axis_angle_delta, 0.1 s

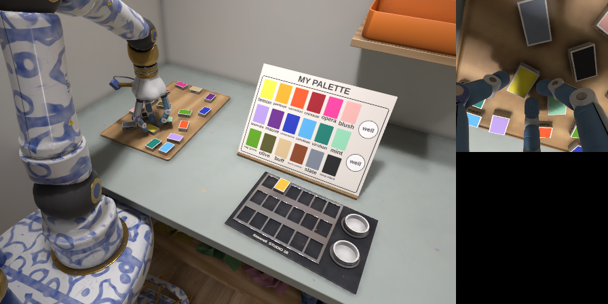R 412 48 34, 1 0 -100, 99 -16 1, 29, tips 0 -37 147, 13 7 147, -13 7 147. Base. Camera -199 -407 540, 72 26 -64, 37 -93 4

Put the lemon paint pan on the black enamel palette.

position: 0.3 0.0 0.7; rotation: -0.27 0.78 -0.57 0.1; gripper: 2.9; thumb: 0.0 0.0 0.0; index: 0.0 0.0 0.0; middle: 0.1 0.0 0.0
